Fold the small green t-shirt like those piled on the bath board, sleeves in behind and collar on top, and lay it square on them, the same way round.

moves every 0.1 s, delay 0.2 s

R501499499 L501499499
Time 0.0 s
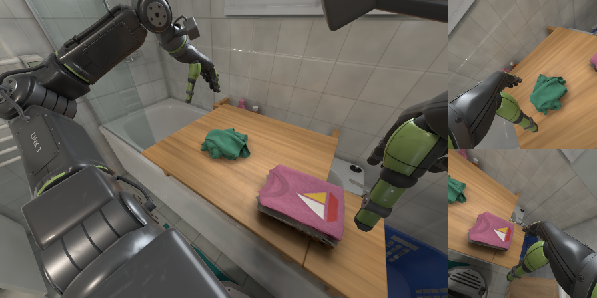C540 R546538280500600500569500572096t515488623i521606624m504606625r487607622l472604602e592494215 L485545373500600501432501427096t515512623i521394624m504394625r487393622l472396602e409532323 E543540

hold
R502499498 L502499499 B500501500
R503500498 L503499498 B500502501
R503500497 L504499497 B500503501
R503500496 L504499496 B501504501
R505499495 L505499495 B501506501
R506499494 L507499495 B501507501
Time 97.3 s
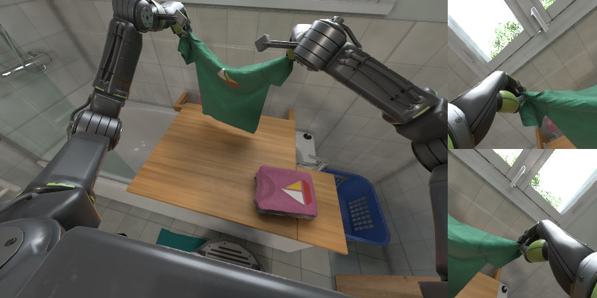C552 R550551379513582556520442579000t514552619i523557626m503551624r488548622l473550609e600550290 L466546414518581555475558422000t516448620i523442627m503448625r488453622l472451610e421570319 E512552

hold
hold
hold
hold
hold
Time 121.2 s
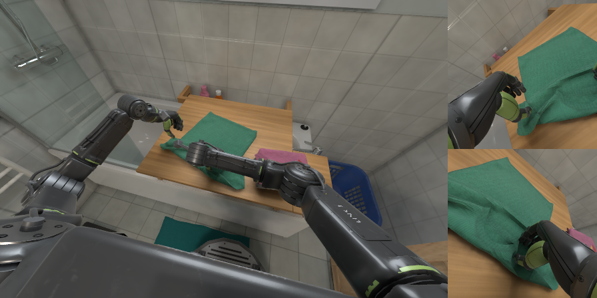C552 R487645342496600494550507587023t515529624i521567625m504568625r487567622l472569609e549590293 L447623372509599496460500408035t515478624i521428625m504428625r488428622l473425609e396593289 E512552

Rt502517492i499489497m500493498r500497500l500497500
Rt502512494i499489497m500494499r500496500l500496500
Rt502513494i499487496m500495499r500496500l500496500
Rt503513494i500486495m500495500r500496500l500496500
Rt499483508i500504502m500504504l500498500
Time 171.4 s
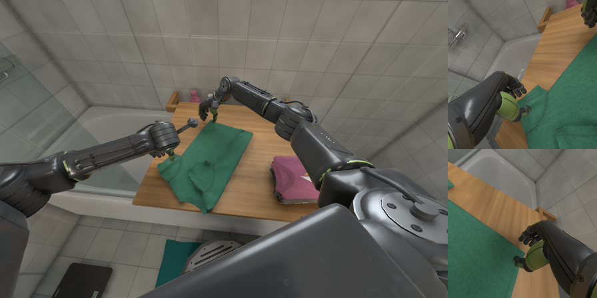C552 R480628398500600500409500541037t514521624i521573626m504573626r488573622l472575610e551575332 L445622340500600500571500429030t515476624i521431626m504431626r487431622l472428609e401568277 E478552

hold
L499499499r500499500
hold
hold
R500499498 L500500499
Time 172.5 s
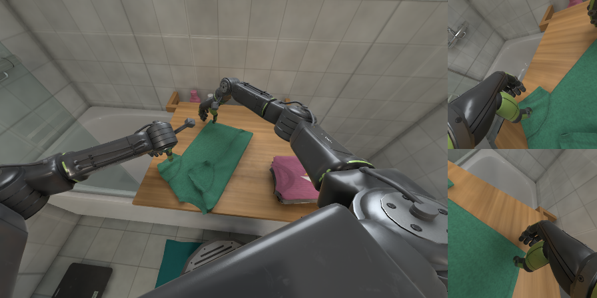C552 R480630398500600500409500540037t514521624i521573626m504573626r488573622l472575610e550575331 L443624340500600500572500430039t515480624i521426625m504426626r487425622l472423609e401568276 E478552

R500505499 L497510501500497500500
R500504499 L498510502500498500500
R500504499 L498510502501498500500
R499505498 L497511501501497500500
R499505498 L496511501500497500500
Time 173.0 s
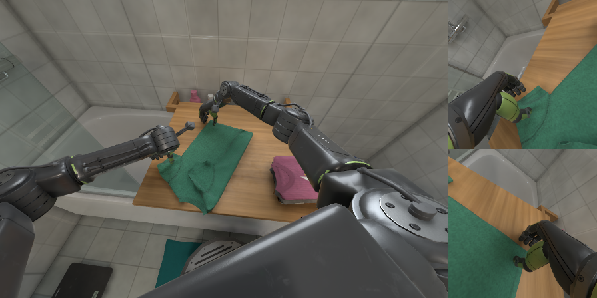C552 R480633398500600500409500541037t514521624i521573626m504573626r488573622l472575610e549577331 L442630342500600500575500434039t515480624i521426625m504426626r487425622l472423609e403572277 E478552

R500504499 L497509502500498500500
R500503499 L498508501500498500500
R500502499 L498506500
R500501498 L499504500500499500500
R500501498
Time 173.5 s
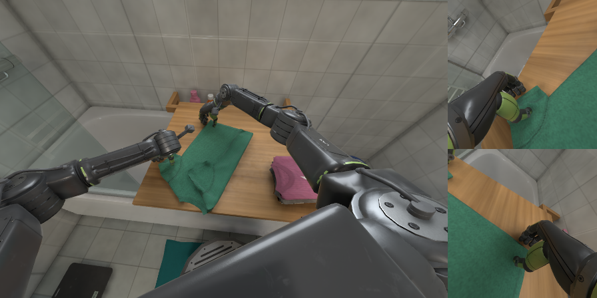C552 R480636398500600500409500540037t515521624i521573626m504573626r488573622l472575610e548578330 L441636343500600500578500438039t515480624i521426625m504426626r487425622l472423609e404575277 E478552

hold
hold
Rt501500501
Rt501502500i500498500m500499500r500493500l500494500 Lt500495500i500505500m500505499r500505500l500505500
Rt502513498i500492499m500496499
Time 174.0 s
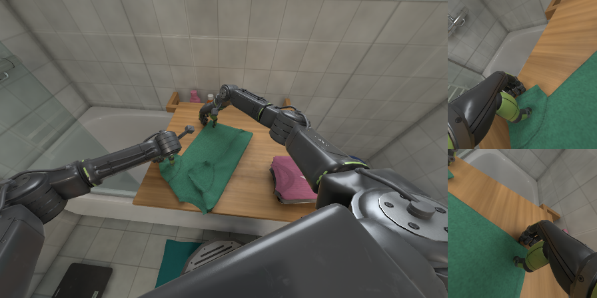C552 R479636398500600500409500541037t514520624i521573626m504573626r488573622l472575610e547578331 L440637344500600500579500438039t515480624i521426625m504426626r487425622l472423609e404575277 E478552

Rt503526493i500485497m500492498l500494500
Rt501503500i500497500m500499500 Lt501489498i500504499m500503499r500505500l500505500
Rt500506499i500496499m500497500r500496500l500496500 Lt503476493i499511497m501506498r500505500l500505500
Rt499501501i500498500m500497500r500495500l500495499 Lt503472491i499513496m501507498
Rt500501500i500498500m500497500 Lt502483495i500509498r500504500l500503500
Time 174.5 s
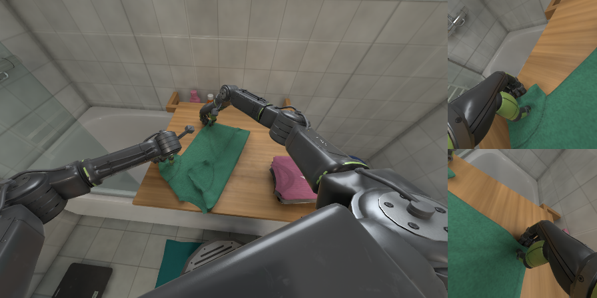C552 R479637398500600500409500541017t516534622i521563624m504569625r488566622l472568610e547578330 L440637343500600499579500438020t515469623i521434624m504433624r487433622l472431609e404575277 E478552

Rt500501500i500498500m500497500r500497500l500497500 Lt500496499m500503500r500504500l500504500
Rt500506498i500496499m500496499r500497500l500497500 Lt500495498i500506499m500504500r500504500l500504500
Rt500507498i500495499 Lt500493498i499507499m500504500r500503500l500504500
Rt502517494i500490497m500494498r500498500 Lt502482491i499513495m500507498r500503500
Rt503524488i499486494m500492497l500499500 Lt502480490i499515495m500507498r500503500l500503500
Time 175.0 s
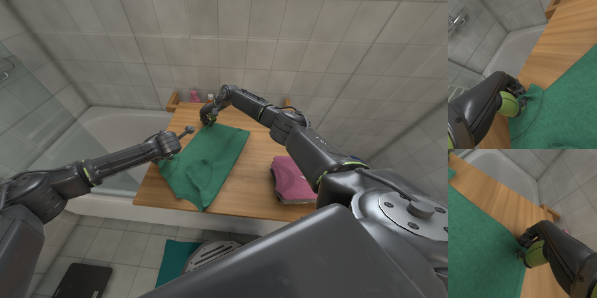C552 R479637398500600500409500541006t516540621i521559624m504562624r488560622l472562609e547578330 L440637343500600500579500438001t517456619i521440624m505440623r487439622l472437609e404575277 E478552

Rt503523488i499485494m501492497r500498500l500498500 Lt503479489i500516494m500507498r500503500l500503500
Rt503523488r500498500 Lm500507498r500503500
Ri500483494m501494499r500498500l500498500 Lt503478489i500517494m500507498r500503500l501503500
Rm500493498r500498500l500498500 Lt502478488i499518493m500507497
Rt504523488i499482493r500497500l500498500 Lt502478488i498519493m500507498r500502500l500503500
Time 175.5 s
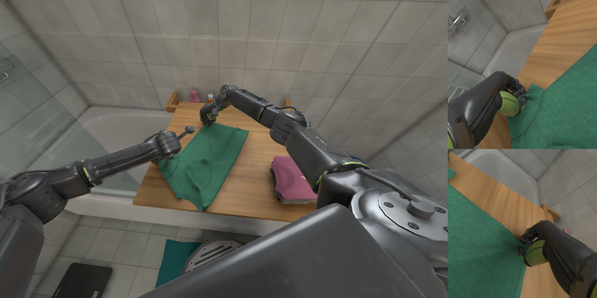C552 R479637398500600500409500541000t516544620i521559624m505558623r488558622l472559609e547578330 L440637343500600500579500438000t517454620i522440624m504443623r487443622l472440609e404575277 E478552

Ri497481493m500492497r500497500l500497500 Lt502477487i498520492m501508497r500502500
Rt503524487i497481492m500492497 Ll500502500
Rr500498500 Lt503476487i499521492m501508497r500502500
Rt504525487i498480492m500492497l501498500 Ll500501500
Rr500498500 Ll500501500
Rm501491497 Lt503475486i501522491m500509496r500502500l500502500
Rt503526486i495480491r500498500l500498500 Li501522491
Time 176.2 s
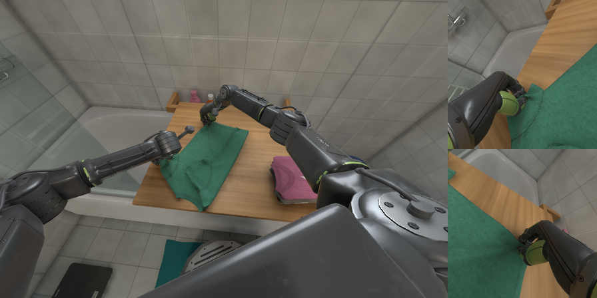C552 R479637398500600500409500541000t516545620i524557625m504557624r488553622l472556609e547578330 L440637344500600500579500438000t516454621i519440625m504445624r487446622l472444609e404575277 E478552

Rm501490496
Ri496479491 Lt503475486i492518492m501509496l500501500
Li493519492r500501500
Ri501477490
Rt504526485r500499500l500499500 Lt504476486i495521491
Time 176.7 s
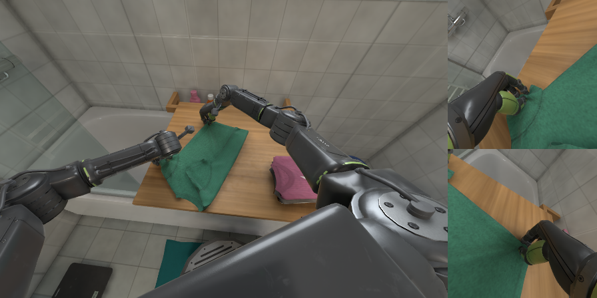C552 R479636398500600500409500541000t513546621i519558626m504557625r488551622l472553609e547578331 L440637344500600500579500438000t516452620i526443625m503445624r487448622l472446609e404575277 E478552

Ri494480491 Li497522490l500501500
Lt505476486i499523490m502511495
Ri497479490
R501499499m501489495 L499499499
R500497499 L500496499
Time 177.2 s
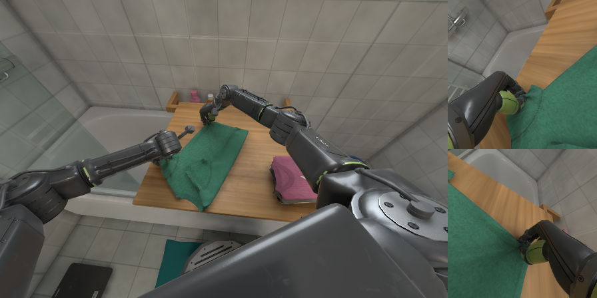C552 R479637398500600500409500540000t514546621i522556626m504556625r488550622l472552609e547578331 L440637344500600500579500438000t515452620i515439626m503444625r487449622l472448609e404575277 E478552

R500494499 L500492499
R501489499 L502487499e499493502
R502487498 L503484498e499490503
R501487497 L504482497
R502488497 L505480496
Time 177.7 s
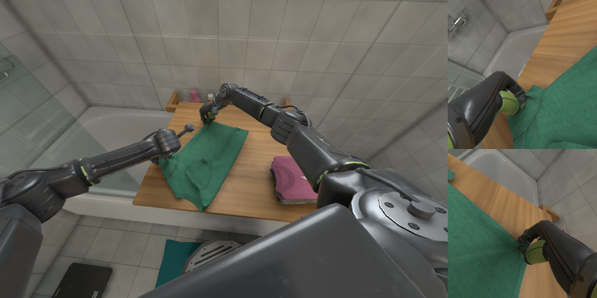C552 R480635398500600500409500541000t515546621i524556626m505556625r488550622l472552609e549577331 L441634343500600500579500438000t516452620i517439626m504444625r487449622l472448609e404574277 E478552

R503489497500500501500e508494501 L507480496500501500500
R504490497501500502500 L510481495
R505492496 L512482494500502500500
R507494495500500502500 L513484493
R507494496500500502500 L514487492500501500500
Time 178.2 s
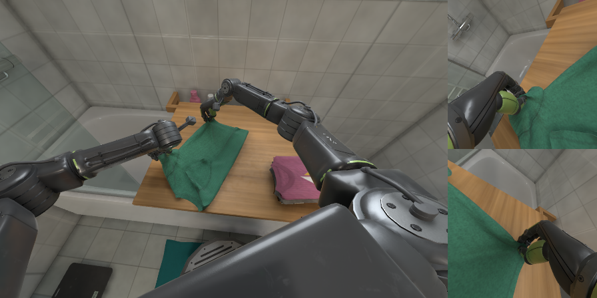C552 R481629397499600501409499540000t515546621i524556626m505556625r488550622l472552609e553575331 L444624342500600500578500438000t516452620i517439626m504444625r487449622l472448609e404569278 E478552

R507494496501500502500 L515489492500501500500
R506495496501500502500 L516490492500502500500
R506496495501500502500 L516490492
R507496495501500503500 L517491491500501500500e508495506
R508497495501500503500 L518493491500502500500e509493507
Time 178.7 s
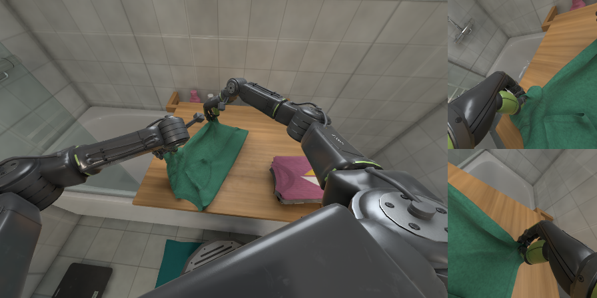C552 R485627396495600502409495540000t515546621i524556626m505556625r488550622l472552609e561576330 L453617338500600500576500435000t516452620i517439626m504444625r487449622l472448609e408567281 E478552

R508497495501500502500 L518495491e509492507
R507498495502500502500 L517497490500501500500e511490508
R507498495502500503500 L517499490500502500500e511493507
R508500495501500504500 L518502491500503500500e511492507
R508500495502500504500 L518504491e512492507
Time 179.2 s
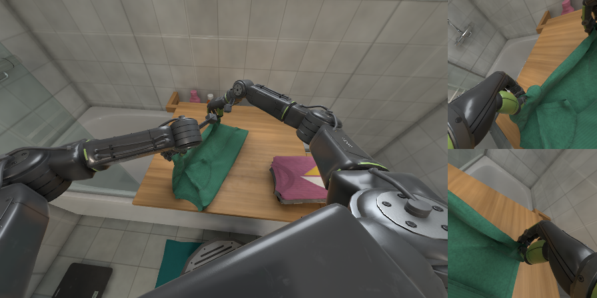C552 R488626394491599504409490540000t515546621i524556626m505556625r488550622l472552609e567577329 L461615334500600500575500433000t516452620i517439626m504444625r487449622l472448609e411564284 E478552

R508502495502500503500 L517505491500502499500e510497505
R507502495502500503500 L516505491500503499500
R507502495501500504500 L516507491500503500500
R506501496502500504500 L515508492500502500500
R506503496502500503500 L514509492500502500500
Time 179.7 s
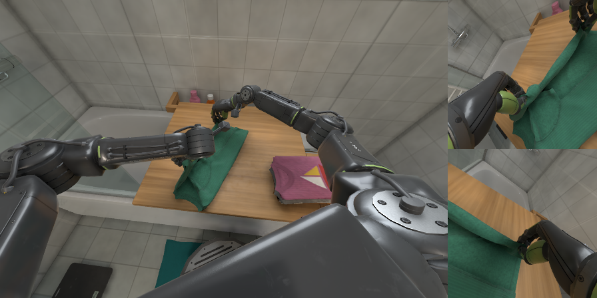C552 R493627392484598508410482540000t515546621i524556626m505556625r488550622l472552609e576580325 L472618329500600500571500429000t516452620i517439626m504444625r487449622l472448609e418562288 E478552

R505503496502500503500 L512510493500502500500
R504502496501500503500 L510509494
R503501497 L507507496500501500500
R501501498500499501500 L504504497
hold
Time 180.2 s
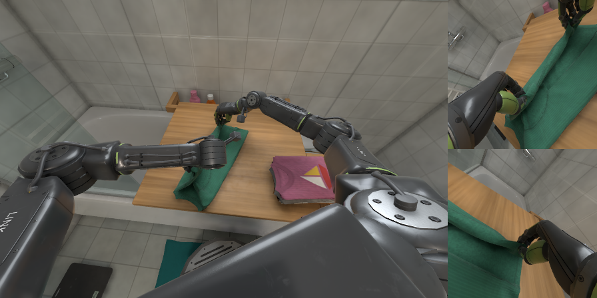C552 R495629391478597510412475540000t515546621i524556626m505556625r488550622l472552609e579582322 L479623326500600500569500427000t516452620i517439626m504444625r487449622l472448609e423566289 E478552

R500499498500500501500
hold
hold
R499498499
hold
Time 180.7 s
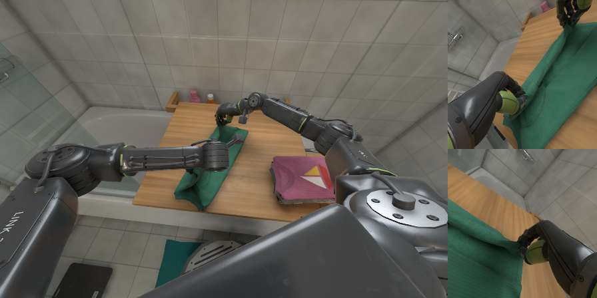C552 R496629391476597510412474539000t515546621i524556626m505556625r488550622l472552609e580583322 L479624326500600500568500427000t516452620i517439626m504444625r487449622l472448609e424567289 E478552

hold
R500499498501500500500 L500500498501500500500
R500500498 L502501498502500501500
R501501498501500501500 L503503497502501502500
R502501499 L503504497502501502500
R502501498501500502500 L504505497503501502500
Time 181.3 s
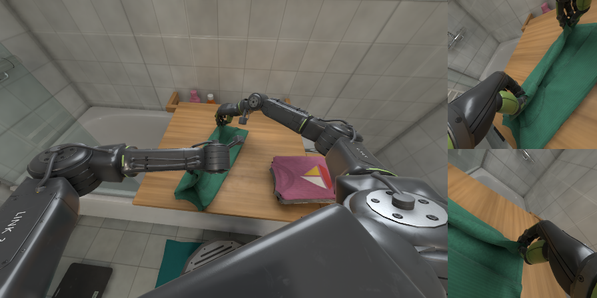C552 R496630390476596511412474539000t515546621i524556626m505556625r488550622l472552609e580583322 L480625326499600501568502427000t516452620i517439626m504444625r487449622l472448609e424567289 E478552

R502501498501500502500 L504505496503501503500e508509500
R502501497501500502500 L504505496503501503500e507512499
R501501498 L503504497503500502500e506510499
L502503498502500501500e504510498
R500499499500500501500 L501501498501500501500e503509498
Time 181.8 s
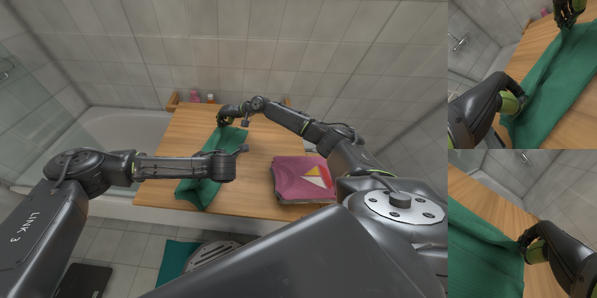C552 R497631390473595512413470538000t515546621i524556626m505556625r488550622l472552609e581584320 L482628325494600506567509426000t516452620i517439626m504444625r487449622l472448609e427570289 E478552

hold
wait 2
L500499499
Rt504519490i496485493m500493496r500503500l499503501 Lt503483491i503520492m501506496r500497500l500497500
Rt501499500i497499498m499504499r500508500l499509501 Lt500503500i504506497m500496499r500489500l499490501
Rt500481504i498511500m499512500r500518500l499516500 Lt499521504i502494499m500492500r500485500l500482500
